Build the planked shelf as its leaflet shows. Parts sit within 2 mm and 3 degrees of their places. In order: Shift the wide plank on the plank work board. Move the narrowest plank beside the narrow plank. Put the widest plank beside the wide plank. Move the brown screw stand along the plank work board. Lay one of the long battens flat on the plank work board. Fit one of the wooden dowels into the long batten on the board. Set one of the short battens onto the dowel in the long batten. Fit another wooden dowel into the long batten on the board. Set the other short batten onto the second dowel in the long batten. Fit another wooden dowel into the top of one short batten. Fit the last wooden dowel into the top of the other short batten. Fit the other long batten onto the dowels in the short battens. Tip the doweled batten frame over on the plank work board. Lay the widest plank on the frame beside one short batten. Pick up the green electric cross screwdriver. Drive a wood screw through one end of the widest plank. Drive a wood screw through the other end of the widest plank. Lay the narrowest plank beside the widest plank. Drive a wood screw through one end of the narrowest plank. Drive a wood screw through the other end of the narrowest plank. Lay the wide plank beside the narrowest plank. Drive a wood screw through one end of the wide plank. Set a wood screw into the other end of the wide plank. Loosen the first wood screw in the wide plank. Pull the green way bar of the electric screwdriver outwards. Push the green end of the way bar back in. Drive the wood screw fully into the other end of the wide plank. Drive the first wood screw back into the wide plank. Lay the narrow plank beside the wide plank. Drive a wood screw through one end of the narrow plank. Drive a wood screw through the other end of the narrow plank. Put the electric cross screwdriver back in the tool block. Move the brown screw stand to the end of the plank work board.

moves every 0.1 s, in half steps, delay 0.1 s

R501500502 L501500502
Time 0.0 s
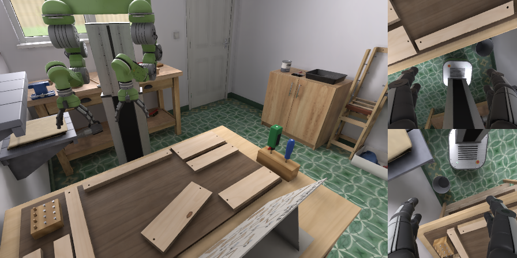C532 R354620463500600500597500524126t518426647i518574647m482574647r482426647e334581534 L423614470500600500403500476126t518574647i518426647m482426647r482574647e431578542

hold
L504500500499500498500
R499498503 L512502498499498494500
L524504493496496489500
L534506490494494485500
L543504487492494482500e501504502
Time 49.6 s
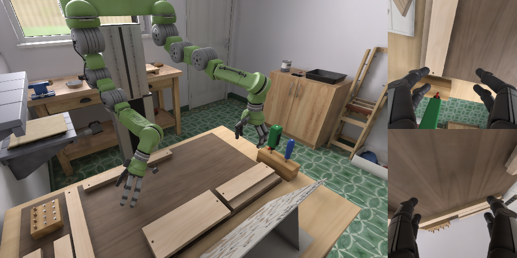C532 R430654384458578453546474415126t518426646i518575646m482574646r482426647e406591468 L563625433500600500427500568088t518552647i518448647m482448647r482552647e513550491

R408452472514498501500
R410438448513498502500
R412436442510496501500
R412438442510496501500
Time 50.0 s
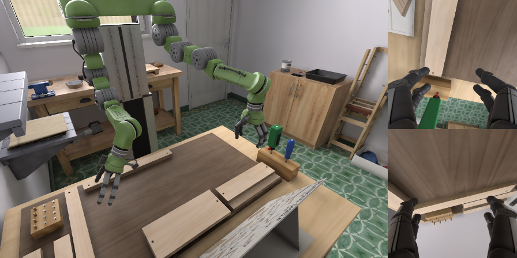C532 R412645378459582459548481414126t518426646i518575646m482574646r482426647e397590470 L563625433500600500427500568088t518552647i518448647m482448647r482552647e513549491

R408442444510496501500
R403450447511494499500
R397466453512492498500
R396498467515492498500
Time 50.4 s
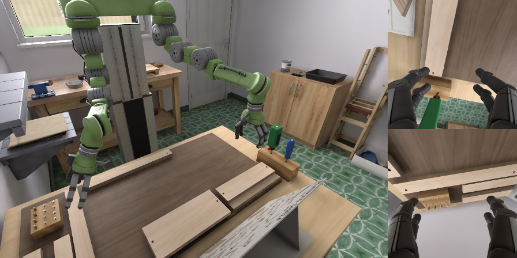C532 R393634367461585464551488415126t518426646i518575646m482574646r482426647e392587463 L563625433500600500427500568088t518552647i518448647m482448647r482552647e513550491

R399532484516492500500
R414566507515492498500
R431584521512492498500
R444586523510494497500
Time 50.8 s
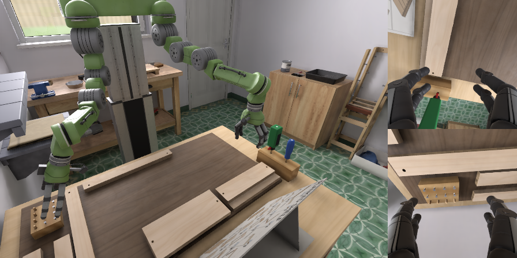C532 R374643365464589472556496417126t518426646i518575646m482574646r482426647e386586459 L563625433500600500427500568088t518552647i518448647m482448647r482552647e513550491

R450572513508498498500
R455548498505500497500
R464528489503500498500
R477508488
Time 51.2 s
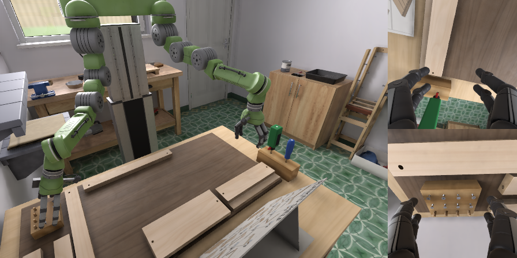C532 R364656366467591476557500418126t518426646i518575646m482574646r482426647e382590458 L563625433500600500427500568088t518552647i518448647m482448647r482552647e513550491

hold
hold
hold
hold
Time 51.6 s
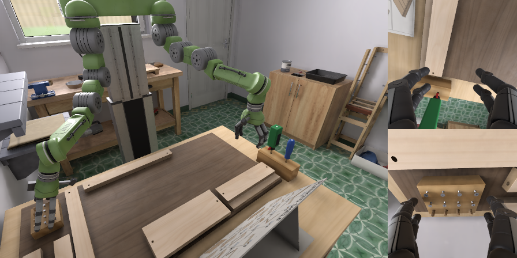C532 R362657365467591477558500418126t518426646i518575646m482574646r482426647e381590456 L563625433501600500427500568088t518552647i518448647m482448647r482552647e513550491

hold
R501500502
hold
hold
hold
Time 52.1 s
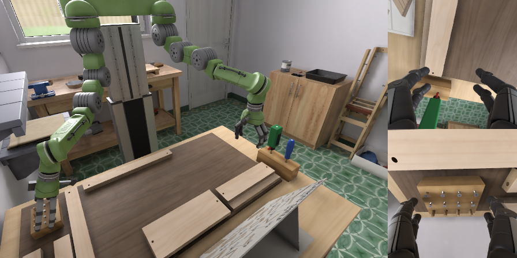C532 R362657365467591477558500418126t518426646i518575646m482574646r482426647e381590456 L563625433500600500427500568088t518552647i518448647m482448647r482552647e513550491

R499514503e501490493 Le501486497
R499530505e501494493
R499536505e501502493 Le499492498
R499532505
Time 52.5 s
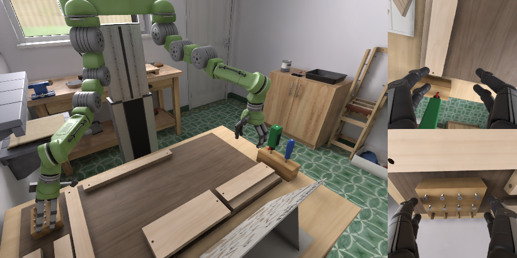C532 R362660365467591477557500418126t518426646i518575646m482574646r482426647e381588456 L563625433501600500427500568088t518552647i518448647m482448647r482552647e513548491

R499518503
hold
hold
hold
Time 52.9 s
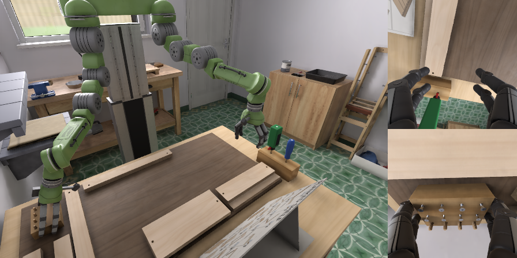C532 R362665365467591477557500418126t518426646i518575646m482574646r482426647e381590455 L563625433500600500427500568088t518552647i518448647m482448647r482552647e513548491

Rt500505500i500494500m500494500r500505500
hold
Rt500504500i500495500m500495500r500505500
Rt500503500i500495500m500495500r500504500
Rt500503500i500494500m500495500r500504500
Rt500501500i500499500m500499500r500501500
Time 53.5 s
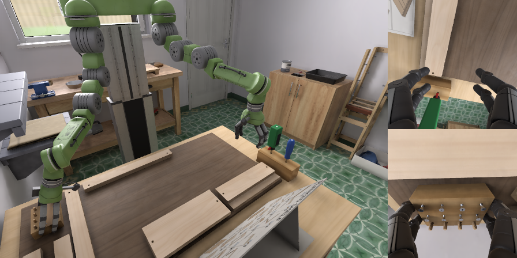C532 R362665365467591477558500418120t518431647i518568646m482567646r482432647e381590455 L563625433500600500427500568088t518552647i518448647m482448647r482552647e513548491

Rt500517504i500472504m500472504r500528504
Rt500538503i500443498m500443497r500557498
Rt500554497i500422484m500422483r500578484
hold
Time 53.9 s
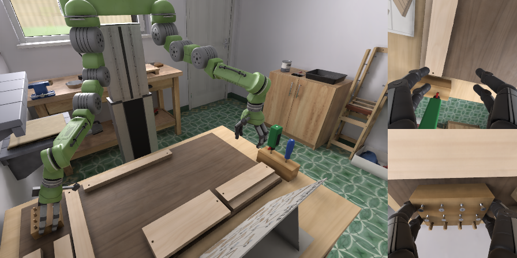C532 R362665365467591477558500418115t518434647i518565647m482565647r482435647e381590455 L563625433500600500427500568088t518552647i518448647m482448647r482552647e513548491

hold
Rm500422482
hold
hold
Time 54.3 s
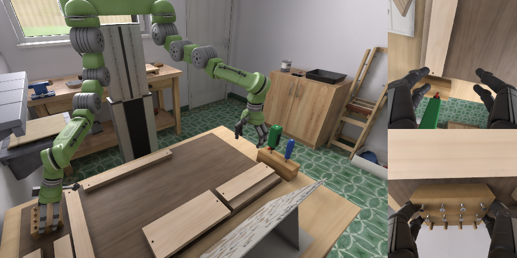C532 R362665365467591476558500418113t519436647i518565647m482565647r482436648e381590456 L563625433500600500427500568088t518552647i518448647m482448647r482552647e513548491

R501474502m500423483r500575484
R505452501
R537440500
R574450504499500503500
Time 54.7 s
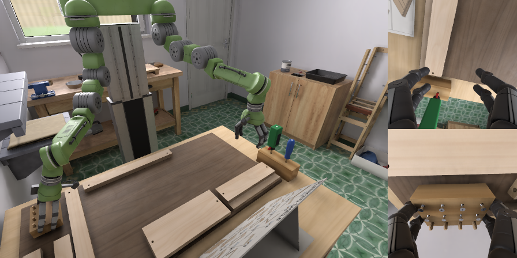C532 R362661365467591476558500418113t519436647i518565647m482565647r482436648e381589456 L563625433500600500427500568088t518552647i518448647m482448647r482552647e513548491

R606464504499500505500
R620480508
R626490511499500503500
R625494514499500503500
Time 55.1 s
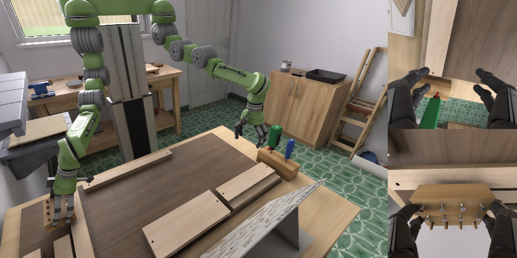C532 R381654366465590476558501418113t519436647i518565647m482565647r482436648e388587456 L563625433501600500427500568088t518552647i518448647m482448647r482552647e513548491

R622494520
R621494526
R620498533501500497500
R618502537501500495500
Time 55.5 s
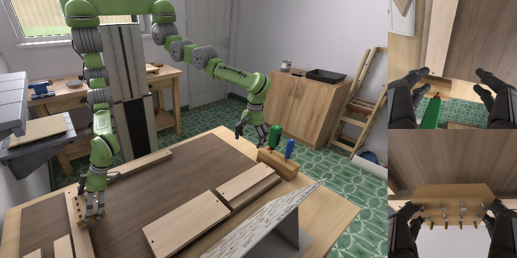C532 R406654369463590476557502418113t519436647i518565647m482565647r482436648e398584454 L563625433501600500427500568088t518552647i518448647m482448647r482552647e513548491

R610510539
R595518538501500495500
R566530527
R535540517
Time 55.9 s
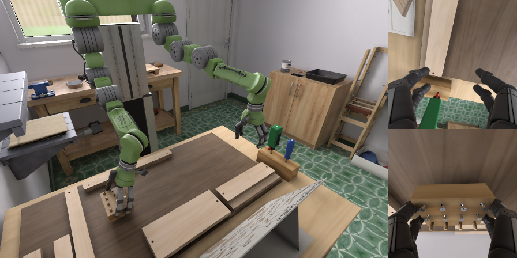C532 R429656376465591476557501418113t519436647i518565647m482565647r482436648e408581453 L563625433500600500427500568088t518552647i518448647m482448647r482552647e513548491

R512540509501498497500
R502528503
R497514502
hold
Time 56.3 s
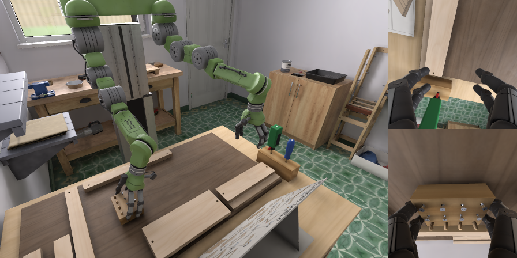C532 R434664378466591477558500418113t519436647i518565647m482565647r482436648e412582452 L563625433500600500427500568088t518552647i518448647m482448647r482552647e513548491

hold
hold
hold
R498496501
